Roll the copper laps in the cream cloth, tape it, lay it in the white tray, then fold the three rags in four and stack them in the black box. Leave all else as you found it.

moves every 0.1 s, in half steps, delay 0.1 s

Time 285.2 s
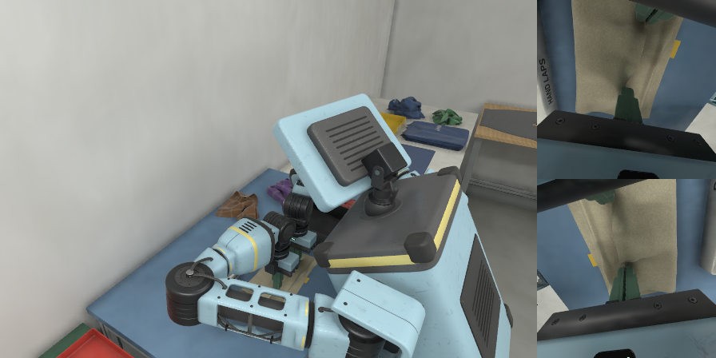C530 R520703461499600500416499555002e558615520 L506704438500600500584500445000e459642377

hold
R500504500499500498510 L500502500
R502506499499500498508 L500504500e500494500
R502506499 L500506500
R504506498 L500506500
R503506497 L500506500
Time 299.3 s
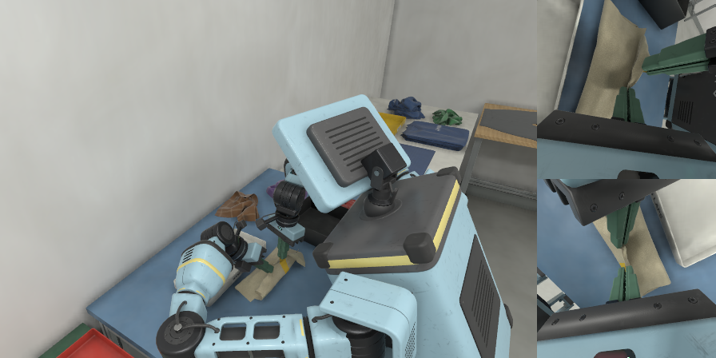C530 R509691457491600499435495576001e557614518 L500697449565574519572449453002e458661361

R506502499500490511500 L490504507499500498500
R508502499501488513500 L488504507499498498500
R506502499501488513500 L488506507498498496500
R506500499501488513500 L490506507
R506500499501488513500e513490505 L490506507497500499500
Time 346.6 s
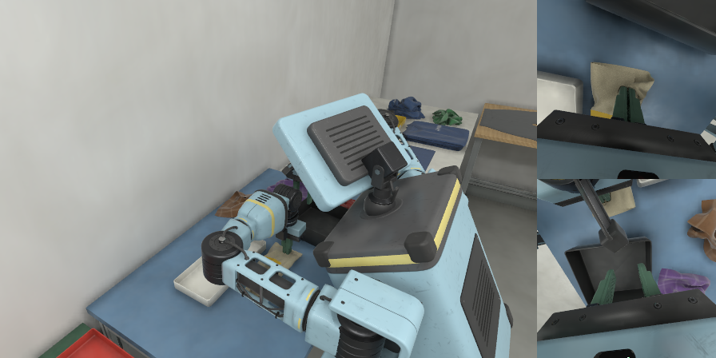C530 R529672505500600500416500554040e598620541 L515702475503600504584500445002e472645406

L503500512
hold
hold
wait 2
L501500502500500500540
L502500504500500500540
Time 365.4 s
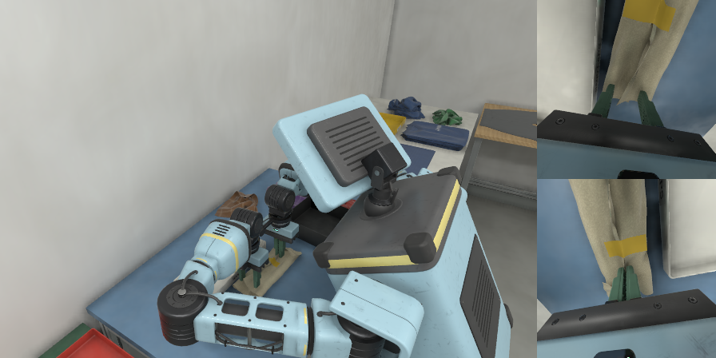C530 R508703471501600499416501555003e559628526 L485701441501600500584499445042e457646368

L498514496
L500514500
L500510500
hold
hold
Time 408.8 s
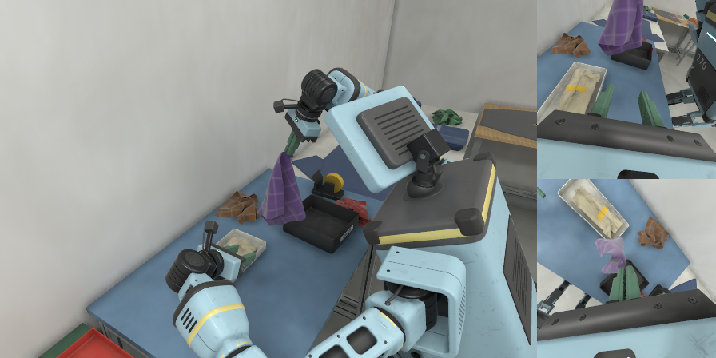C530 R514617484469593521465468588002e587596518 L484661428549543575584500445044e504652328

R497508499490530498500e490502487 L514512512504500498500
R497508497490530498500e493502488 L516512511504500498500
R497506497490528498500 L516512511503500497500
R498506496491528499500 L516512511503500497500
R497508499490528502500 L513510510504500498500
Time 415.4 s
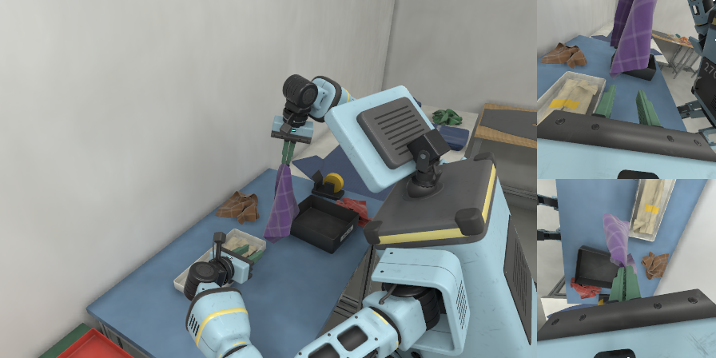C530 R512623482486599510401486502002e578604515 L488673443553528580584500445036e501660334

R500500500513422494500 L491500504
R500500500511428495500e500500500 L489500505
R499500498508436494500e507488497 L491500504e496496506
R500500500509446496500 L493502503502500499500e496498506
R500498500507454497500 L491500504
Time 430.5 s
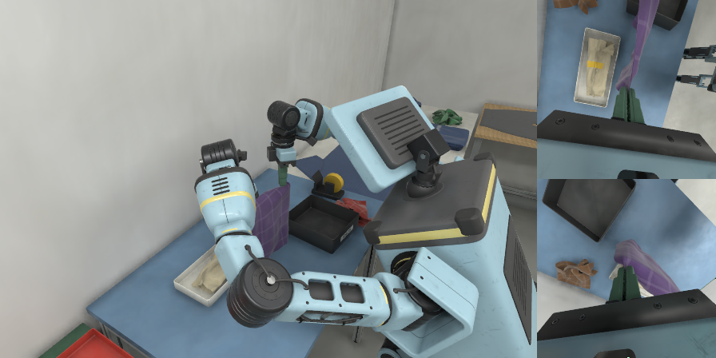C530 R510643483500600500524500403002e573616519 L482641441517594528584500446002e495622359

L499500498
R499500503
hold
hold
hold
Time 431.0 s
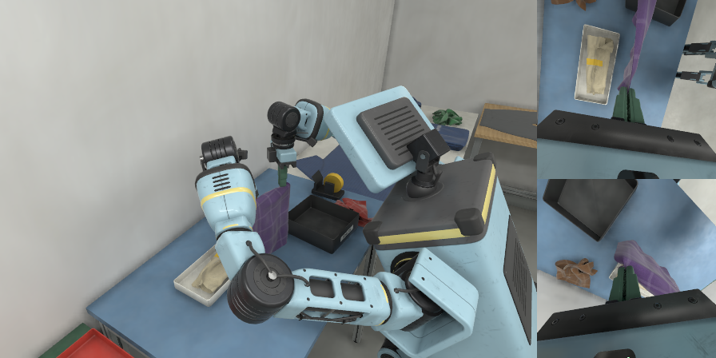C530 R510643483500600500525500403002e573616519 L482641440517595526584500445002e495621359

hold
hold
hold
hold
hold
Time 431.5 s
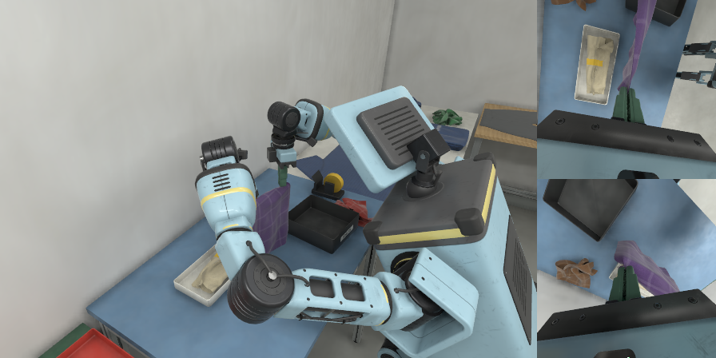C530 R510643483500600500525500403002e573616519 L482641440517595526584500445002e495621359

hold
hold
hold
hold
hold
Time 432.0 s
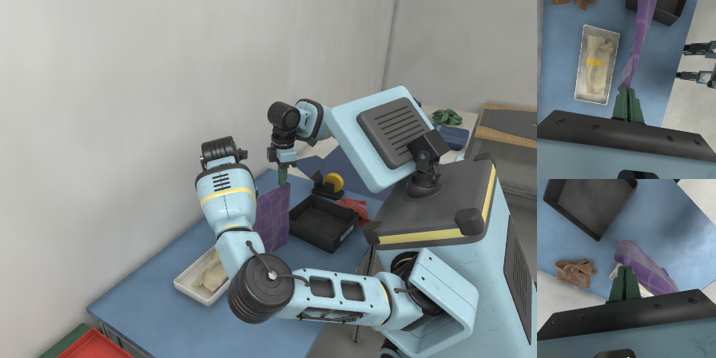C530 R510643483500600500525500403002e573616519 L482641440517595526584500445002e495621359

hold
R496506502 L496504502
R493512505 L493508503
R489522509499502498500 L486516508
R486530513500504500500 L482522510
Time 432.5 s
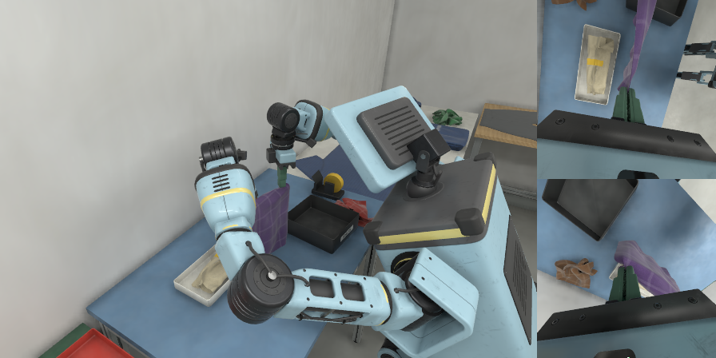C530 R509644483500600500525500403002e573617519 L482642441517595526584500445002e495621360

R488534512500504500500 L486528508
R492534508500504500500 L491528504
R502534499 L501530497
R512534493 L511532491
R520534487e510512522 L518534486
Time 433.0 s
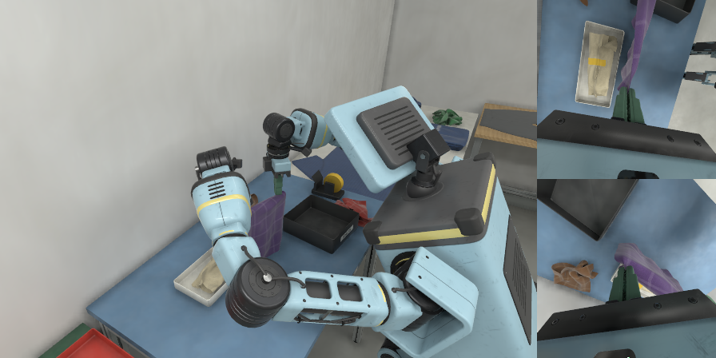C530 R507653485500600500522500403002e572622521 L479649442517595526584500445002e494625360

R526538484 L525538483
R533540479 L532542478e506516463
R537544475 L536544473e509514459
R541544474 L540546472
R541544474 L540546472
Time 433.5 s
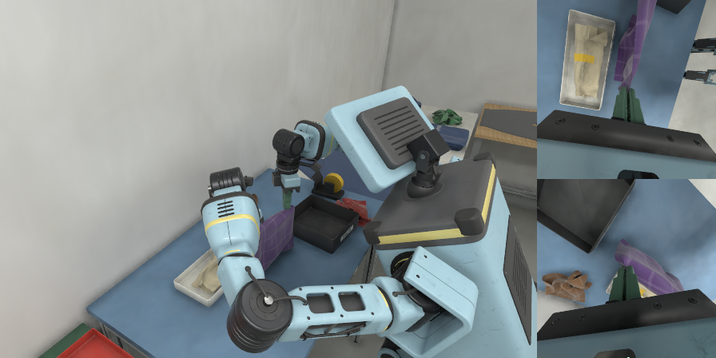C530 R515664480500600500522500403002e574627528 L486660437517595526584500445002e495629351

R540542472 L540544472
R542542471 L542542471499500498500
R544540470e505514511 L544542470498500496500
R546540469e504512509 L546542469496500495500
R546540469e503510507 L546540469496500495500
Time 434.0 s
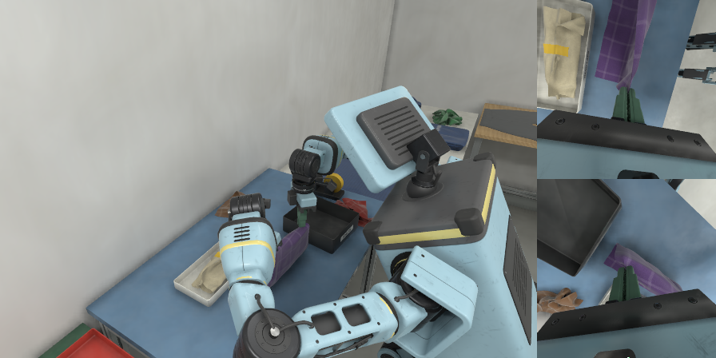C530 R526676473500600500522500403002e576632532 L498672429518595526584499446002e498635340

R544538470e501514506 L546540469498500494500
R544534470 L544538470498500494500
R544530470 L542532471497500493500
R541524474 L540526472496502491500
R539520474 L540522472495500489500
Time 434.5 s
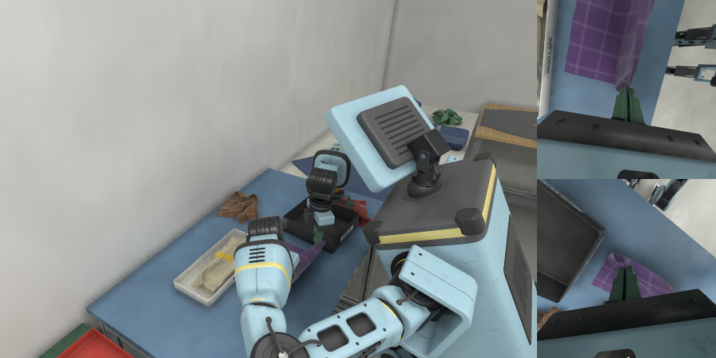C530 R539686465500600500522500403002e576636533 L510683421522595523584494446002e502640332

R539518474 L539520474497500488500
R534514477 L534518477497500488500
R525510483e495500493 L525512483496500491500
R517506488e498494494 L515508489498500494500e508500494
R508504494 L507504495
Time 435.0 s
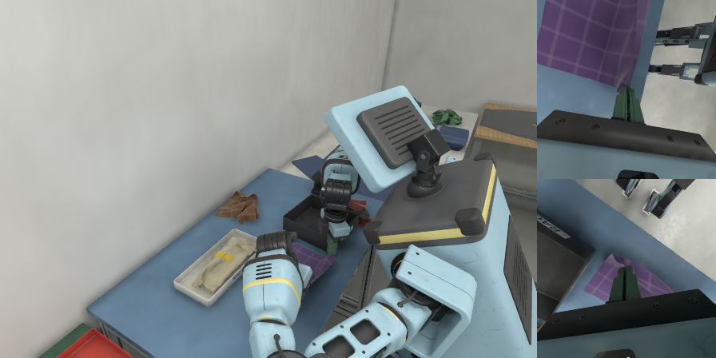C530 R548690459500600500522500403002e575638532 L520688415531593520583484446002e505643327

hold
hold
L500500500
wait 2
R497498503 L495498504497502499500
R492496508500502500500 L489496509495502498500
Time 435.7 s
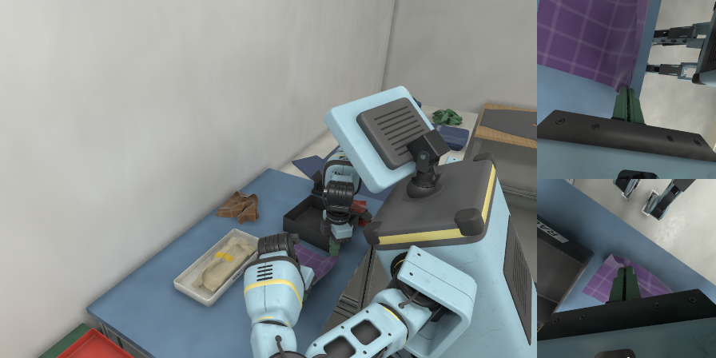C530 R549691458500600500523500403002e574637532 L521688415532593520583483446002e505643326

R485492515 L481492517493502494500
R481490521500502500500 L474490524491504493500
R477488523500504500500 L469488529487506495500
R475488524500504500500 L469488529487506495500
R474492524500504500500 L469492529487504495500
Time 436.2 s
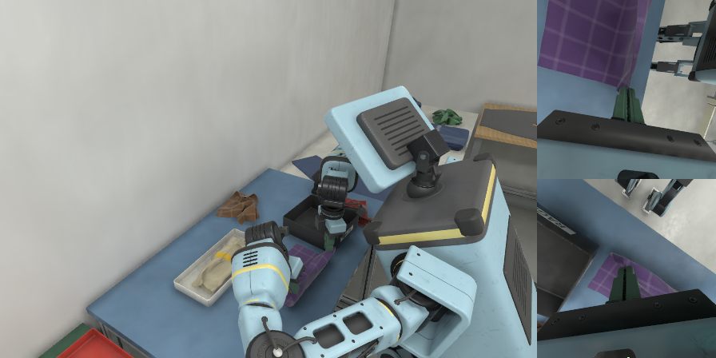C530 R545689462500600500520500402002e576637533 L515686420537592511580475445002e499641336

R475498524500504500500 L469498529486506493500
R475504524500504500500 L468504531484508494500e477488567
R474506526500504500500 L468508531485508496500
R474508526500506500500 L467510529486508497500
R477510523 L469512529486508497500
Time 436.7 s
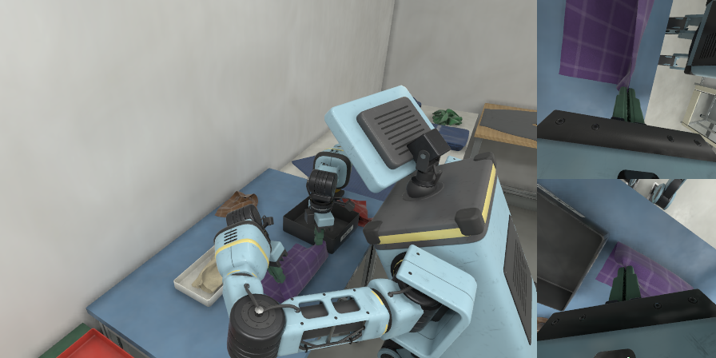C530 R538688469500600500517500401002e577638535 L506686428543590496574462444002e493638353

R478512520501504502500 L471514528488508497500
R478514520501506502500 L474516524488508498500
R481518517 L476520521489506500500
R481520517500504500500 L476522521490506502500
R481520517500504500500e501504502 L476522521492506501500e499500542
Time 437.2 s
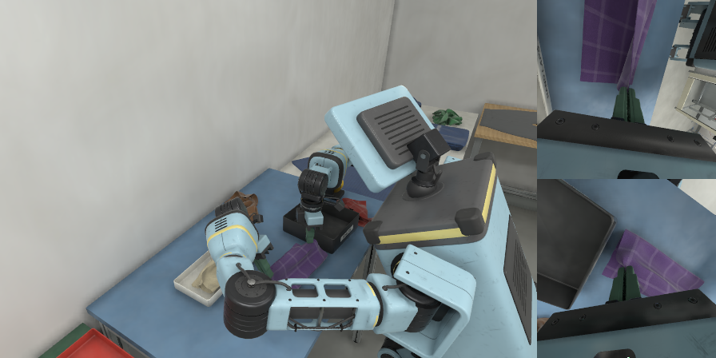C530 R532692474500600500512500401002e578640537 L499690435544588482569454444002e489639368

R484520518500504500500 L478522520492506501500
R485520515500504500500 L479522518492506501500
R486520513 L483520516494506502500
R490518511 L486520513494504502500
R492518508 L490518511494504502500
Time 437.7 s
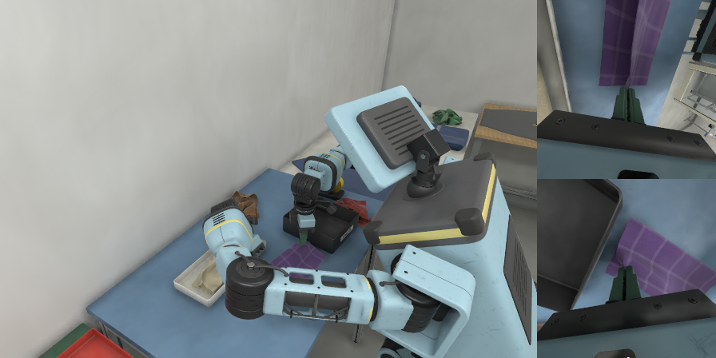C530 R527697478500600500509500400002e578643537 L493696440542587473567451444002e489641380

R492518508 L491518508497502503500
R492518508 L491518508497502503500
R494516507 L491518508497502503500
R493516505 L491516508497502503500
R495512504 L494512507499502503500
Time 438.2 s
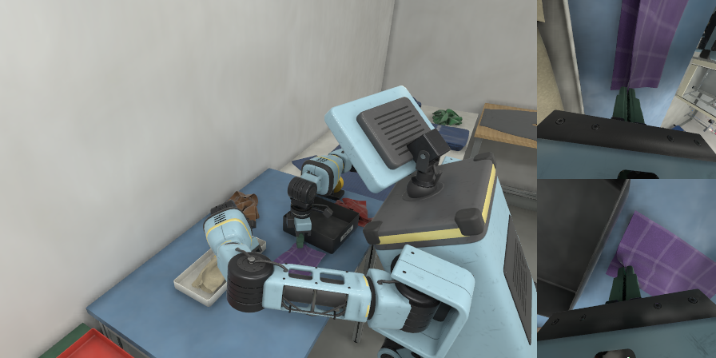C530 R525702480500600500509500400002e578646537 L490701442539587469566450444002e489643385

R497506503 L495508504
hold
hold
R500504500
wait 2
R500506500
R498506501 L500502500
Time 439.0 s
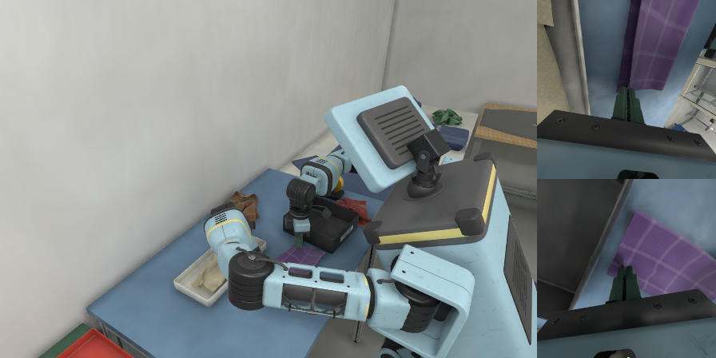C530 R524703481500600500509500400002e578647537 L489703443538587468567451444002e489644387

R497508503500502500500 L498504501
R497510503 L499504503
R497506503 L499504503
R498502505 L501504502
R500502504 L500504500
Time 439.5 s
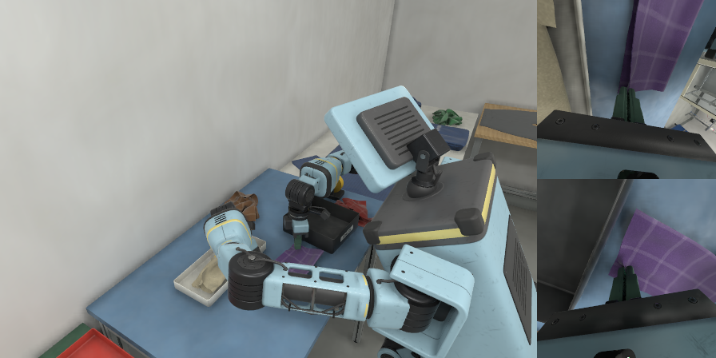C530 R524705482500600500508500400002e578647537 L489704444538587468567450444002e489644388

R499502503
hold
hold
hold
R501500502500500500518 L498500501500500500510
R500500504 L498500501500500500508
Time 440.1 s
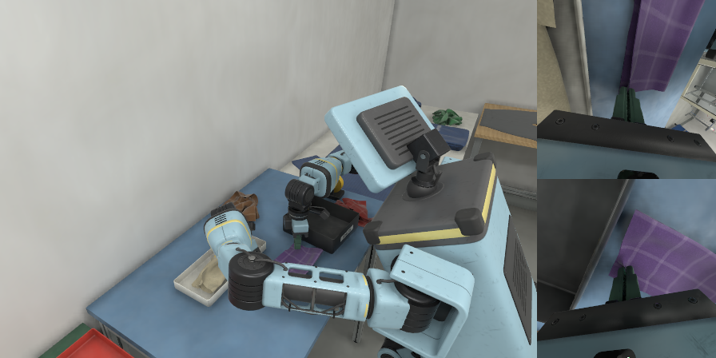C530 R523705482500600500508500400002e578648538 L489704444538587468567451444002e489645388

R499498507 L499496503
R499496507 L499494503
R499488507 L495488504
R501480506 L493484505500502500500
R501470506 L496476506503504503500e502478504
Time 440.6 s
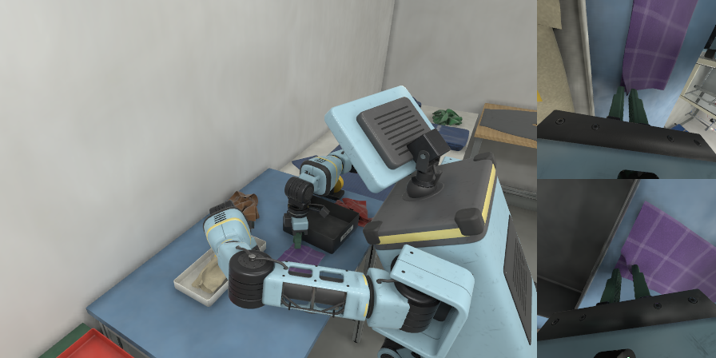C530 R523703484500600500508500400020e579647538 L488702445538587468566451444010e489644388

R502460506500504500500 L501470508506506508500
R504448509500508500500e506468504 L506460508512508512500
R507442510500508500500e509464505 L509456507515510515500
R507438510500510500500e511464506 L509452507516512517500
R506444508500510500500 L510454509516512517500
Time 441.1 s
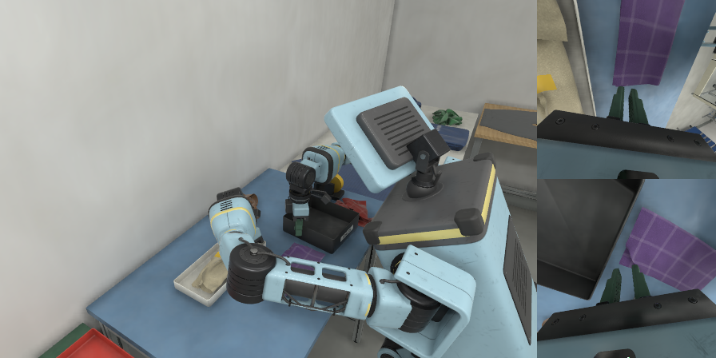C530 R524690487500600500503500400020e581640540 L489692447526593474566463435010e490637386

R505460507 L509468505512510512500
R502472506500504500500 L503478503508506508500
R501486502 L501490502
hold
hold
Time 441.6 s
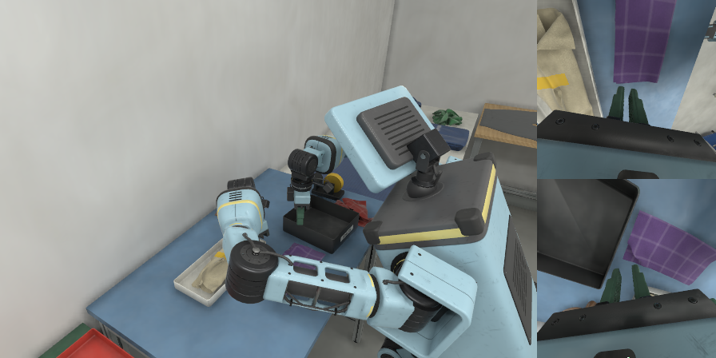C530 R525682488500600500498500400020e583635540 L490686448517597480565474428010e490632382

hold
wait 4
R502498504500502500520 L503500503502506499516
R507496510500504500500 L509500507504512500500
R512490519500508500500 L516500511504518500500
R517484523500512500500 L520500515504524500500
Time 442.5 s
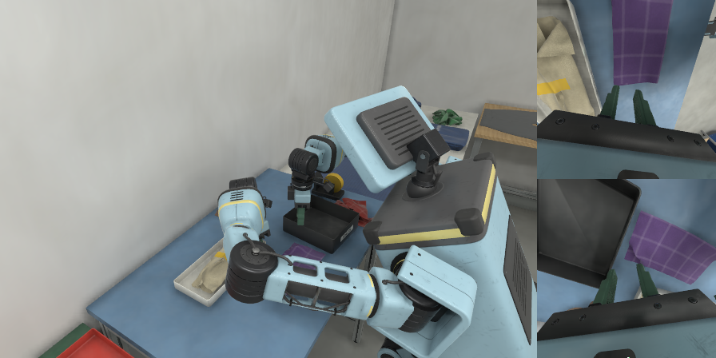C530 R526681489500600500496500400040e583635541 L492686449516597481560475424026e490632382

R520482526500514500500 L523500518506530499500
R521484528499514498500 L525500518506532499500
R521484528499514498500 L525500518506532499500e503494516
R521482528502514499500 L526500519506532499500
R522482530502516499500 L526500519507532501500
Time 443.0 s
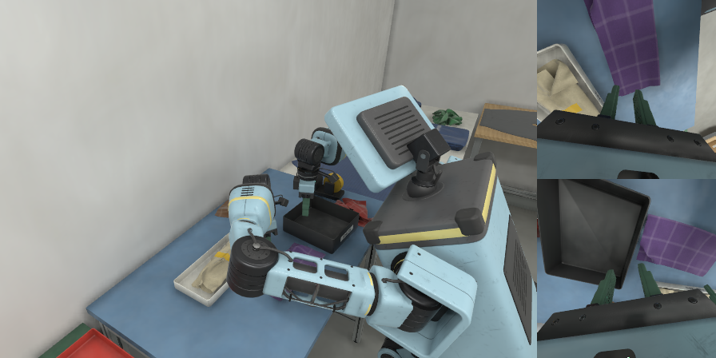C530 R531676497500600500482500402040e590633546 L498686454511598483536480409026e490632385

R522484530500516500500 L528502519506532499500
R521482528500514500500e531484517 L526500519506532499500
R521482528500514500500e528486514 L526500519506530499500
R521482528500514500500e528490514 L526500519506530499500
R521482528499514498500 L526500519506532499500
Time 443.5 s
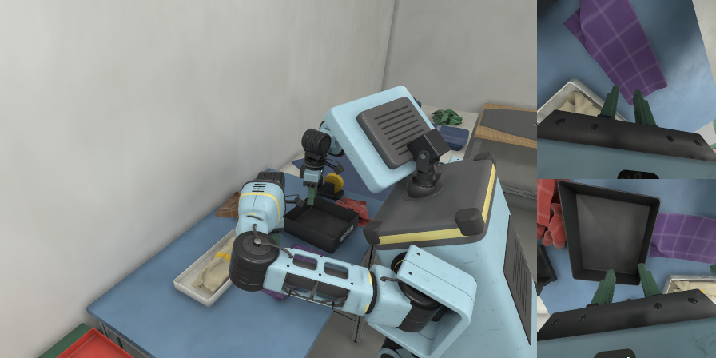C530 R537672505500600500468500405040e597630551 L505686459506599486507486401026e491633390

R522482530499514498500 L526500519507532501500
R520482531500516500500 L526500519507532501500e504496514
R521482528500516500500 L526500519506532499500e504496514
R521482528500514500500 L526500519506532499500e504496515
R521482528500514500500 L526500519506532499500e503504516
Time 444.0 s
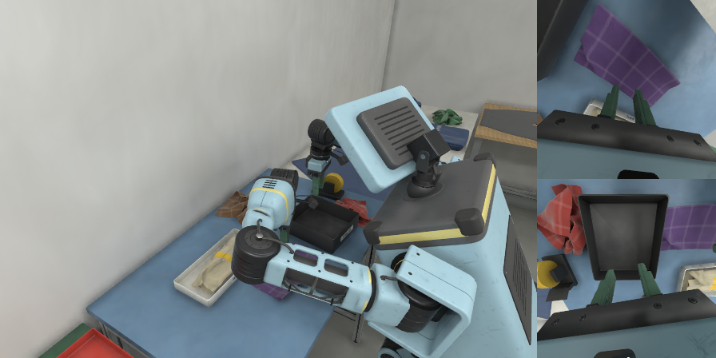C530 R543667513500600500455500411040e605629555 L512686465502600491476492403026e492632394

R522484530500514500500 L526500519506532499500e503506518
R520484531500514500500 L526502519506530499500e504500515
R521484528502514499500 L526502519506530499500
R520482526502514499500 L526498519506530499500
R519484524499514498500 L525498518506528499500
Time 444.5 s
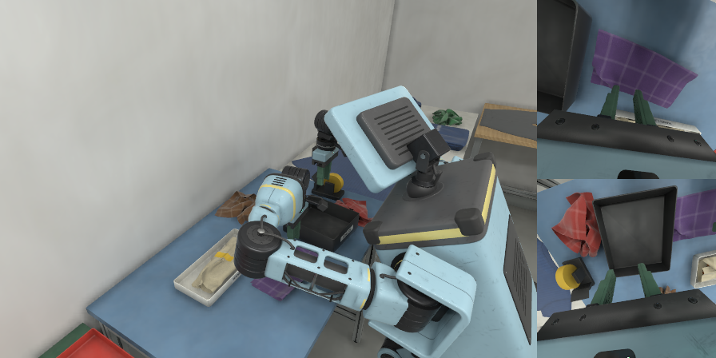C530 R548662521500600500444500417040e613627558 L519686470500600497449497414026e493633399

R513488520499510498500 L519500514504522500500
R508492514500506500500 L510500509503514501500
L503500503502506499500
hold
L500500500
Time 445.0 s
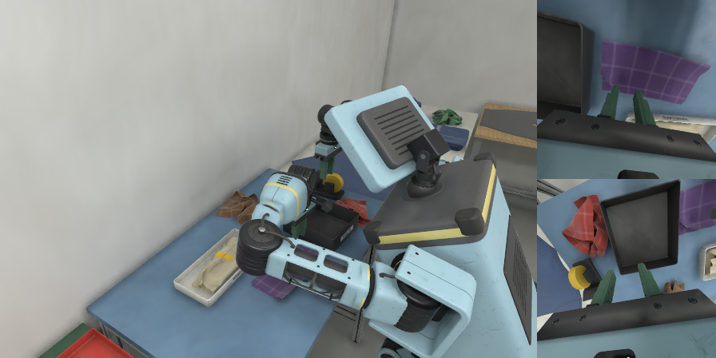C530 R551660525500600500438500421040e617627559 L523686473500600500437500422026e494634401

R500500500
L503502501500500500497
L509510505500498500497
L515520509
L524532516500496500500
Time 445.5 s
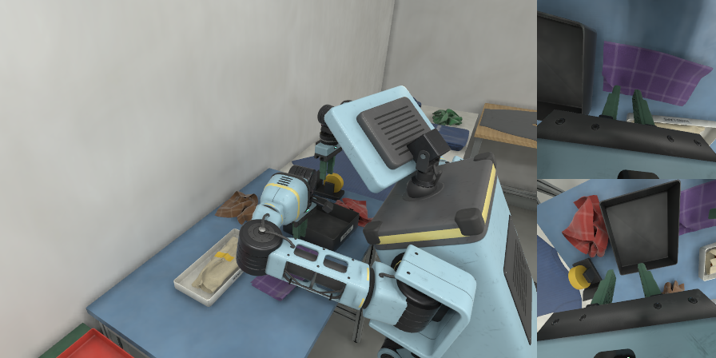C530 R551659525500600500438500421040e617627559 L524687474500600500438500422023e494634402

L532540519500494500500
L532542519500494500500
L526542515e508514525
L519540509500498500500
L511536506
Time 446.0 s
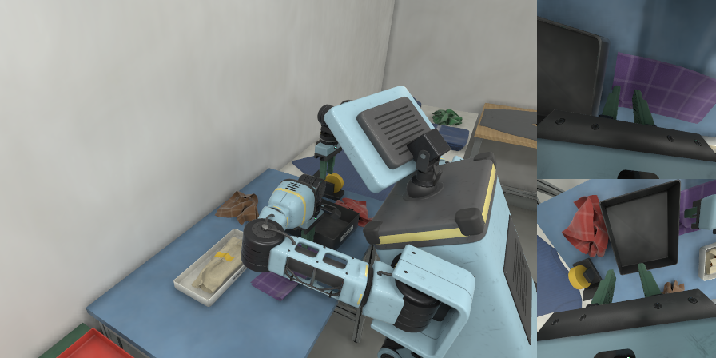C530 R551659525500600500438500421040e617627559 L532698478500600500441500419023e496639409

L508530503
L503524501
L500518500
L500514500
L500510500
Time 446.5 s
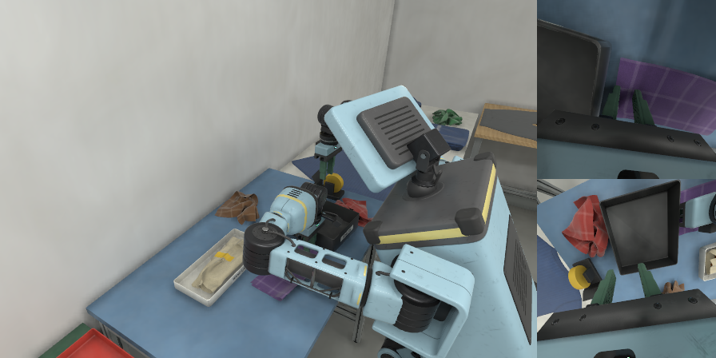C530 R551660525500600500438500421040e617627559 L533705479500600500441500419023e496643411

L500508500
hold
L500502500
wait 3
L500500500500500500496
hold
L500500500500500500496
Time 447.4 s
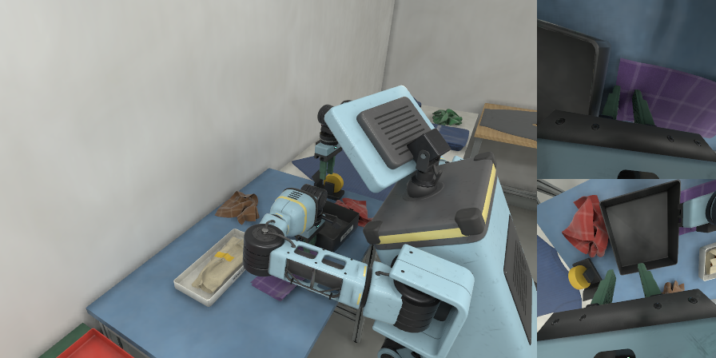C530 R551660525500600500438500421040e617627559 L533706479500600500441500419022e496644411

L500500500500500500496
hold
L500500500500500500496
hold
L500500500500500500497
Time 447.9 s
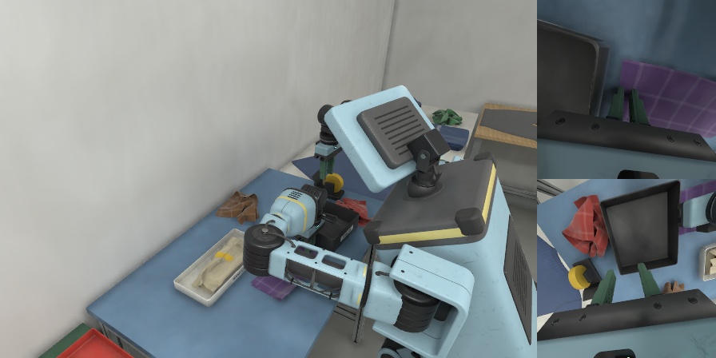C530 R551660525500600500438500421040e617627559 L533706479500600500441500419011e496644411

hold
L500500500500500500497
hold
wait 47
L500498500
L499494498
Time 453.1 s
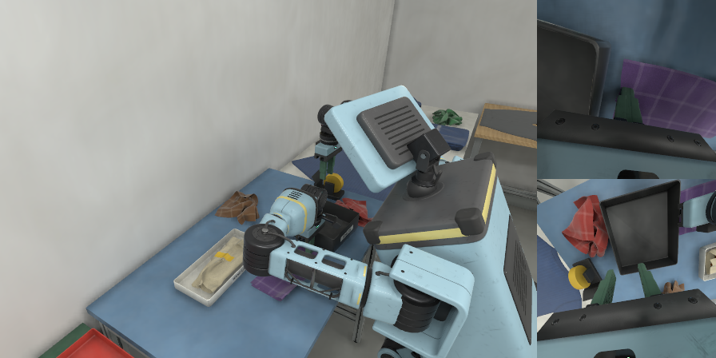C530 R551660525500600500438500421040e617627559 L533706479500600500441500419000e496644411

L499492498
L498494501
L498496501
L500498500
hold
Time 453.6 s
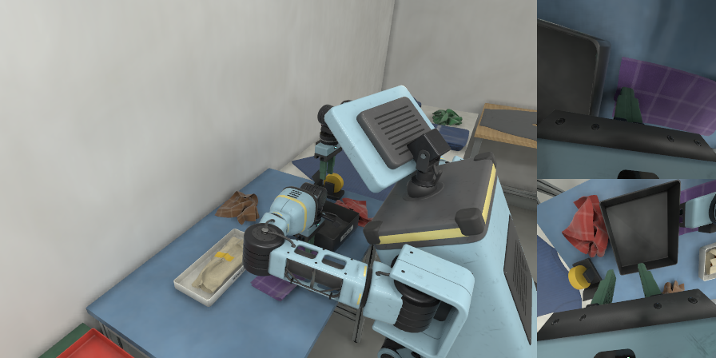C530 R551660525500600500438500421040e617627559 L533705479500600500441500419000e496643411

hold
L499500498500500500526
L497500497
L496498495
L495496493
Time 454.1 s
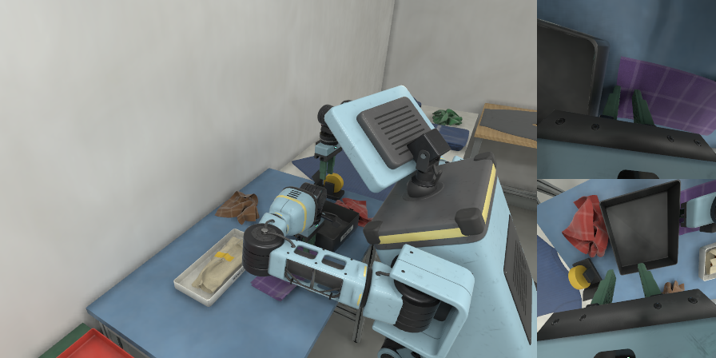C530 R551660525500600500438500421040e617627559 L533705478500600500441500419026e496643410

L495498493
L496500495
L498502496
L499506498
L500510500
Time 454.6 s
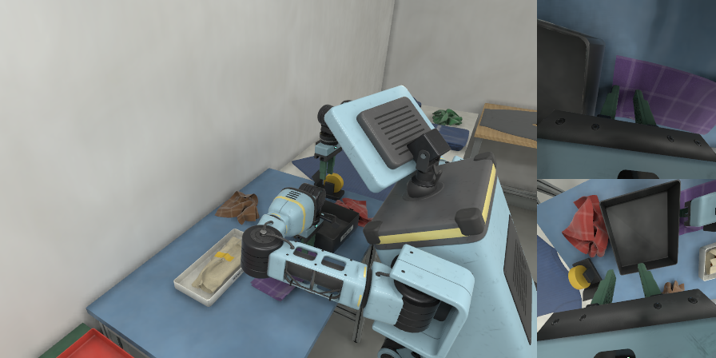C530 R551660525500600500438500421040e617627559 L532704477500600500441500419026e495643409

L500510500
L500508500
L500508500
hold
hold
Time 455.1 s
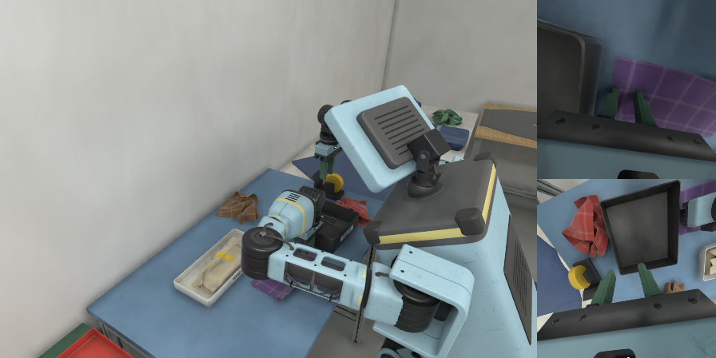C530 R551659525500600500438500421040e617627559 L532706477500600500441500419026e495644409

L500504500500500500496
hold
L499504498498500501496
hold
L500504500500500500496
hold
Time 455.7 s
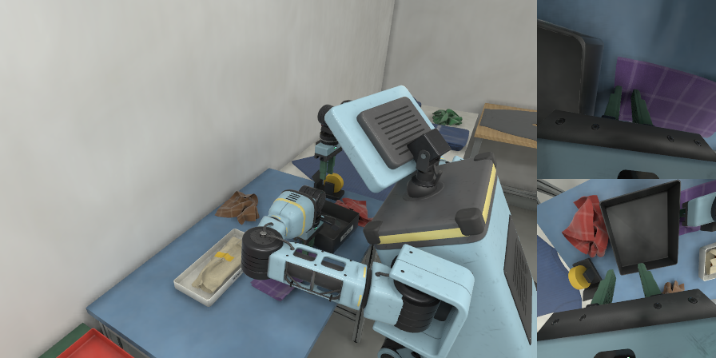C530 R551660525500600500438500421040e617627559 L532706477500600500441500419018e495644409

L499504498500500500496
hold
L499504498498500501497
hold
L500504500500500500497
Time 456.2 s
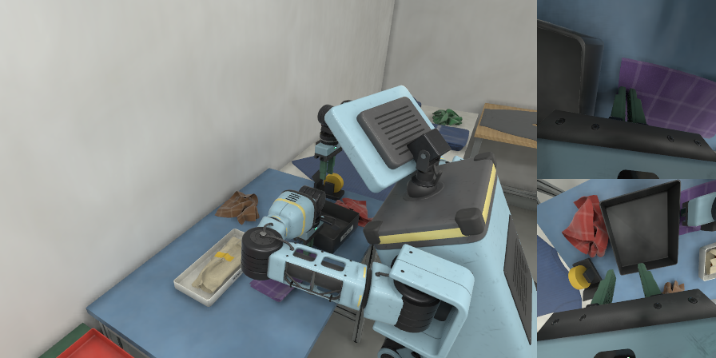C530 R551660525500600500438500421040e617627559 L532706477500600501441500419005e495644409

hold
hold
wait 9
L499500498
L499494498
L500492500
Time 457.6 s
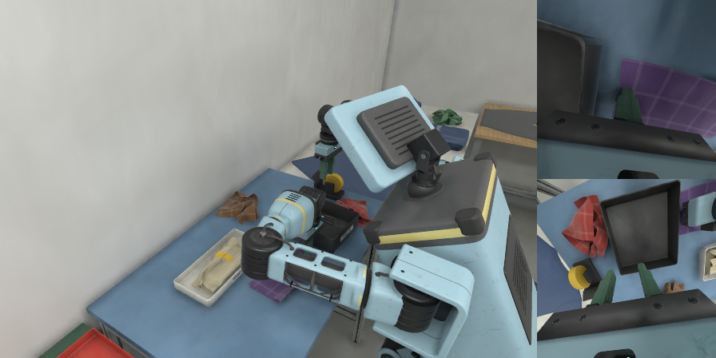C530 R551660525500600500438500421040e617627559 L532706477500600501441500419000e495644409

L500492500
L500494500
hold
hold
hold
L500498500498500501534e502492504
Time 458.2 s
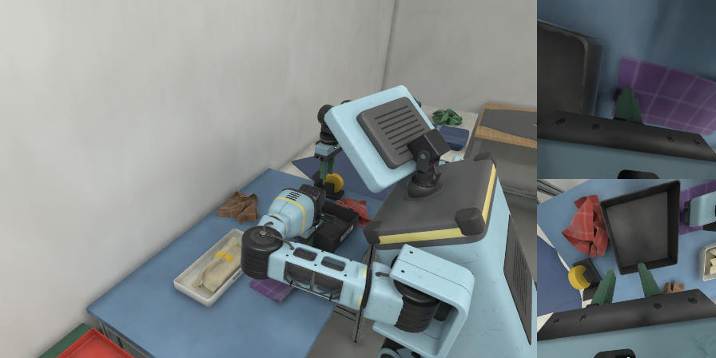C530 R551659525500600500438500421040e617627559 L532705477500600501441500419000e495644408

L500498500496500502500e503490507
L500498500495500504500e504494509
L499496498495500504500e507490512
Le505492507
L500504500498500501500
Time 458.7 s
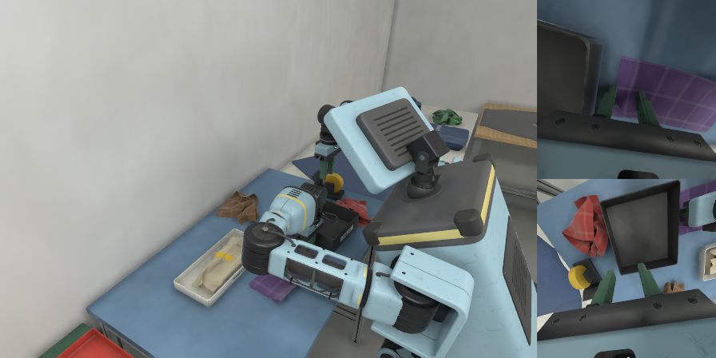C530 R551659525500600500438500421040e617627559 L532704477498600497441496419034e496642410

L500508500
L498508501
L500508500
L500510500
L500510500
